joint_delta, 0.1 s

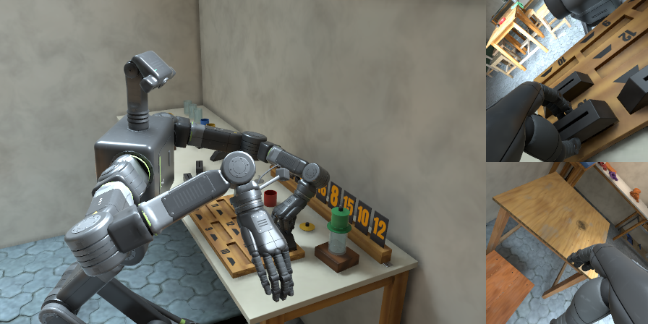R joints 124 80 -97 107 -116 102 -107, 426 -505 290, 1 1 -100, 57 -82 0, 96, tips 15 -12 123, 21 106 124, 4 106 125, -13 107 122, -28 104 102. L joints 79 13 -81 61 113 -96 -103, 461 24 56, -2 -2 -100, 88 48 -3, 27, tips 14 -24 124, 24 -66 125, 6 -66 126, -10 -43 56, -22 -42 51. Torso joints 266. Base. Camera 429 -1226 850, -7 92 -40, 100 8 -1

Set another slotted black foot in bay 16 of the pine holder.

L492497498493493505493485t501483496i499507498m500508497r500500500l501501501 B500500500
